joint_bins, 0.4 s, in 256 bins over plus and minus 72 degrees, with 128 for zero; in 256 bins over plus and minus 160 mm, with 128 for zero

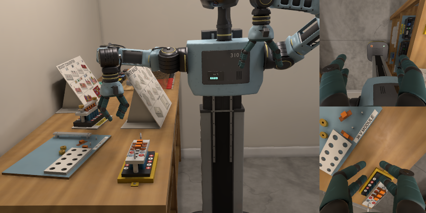R joints 71 105 -62 122 -81 95 76, 329 -438 1012, 0 0 -100, -54 84 0, 28, tips 19 -22 131, 19 22 131, -19 22 131, -19 -22 131. L joints 136 40 -92 115 -46 99 -11, 309 101 1187, 0 0 -100, 0 -100 0, 112, tips 19 66 131, 19 -66 131, -19 -66 131, -19 66 131. Torso joints 687. Base. Camera 1532 -133 1390, -96 -10 -28, -9 99 -5

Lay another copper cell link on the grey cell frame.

131 151 103 116 141 98 69 64 128 128 128 128 128 128 128 128 128 128 128 128 128 128 128 128 128 128 128 255 128 128 128 128 128 128 128 128 128 128 128 128 128 128 128 128
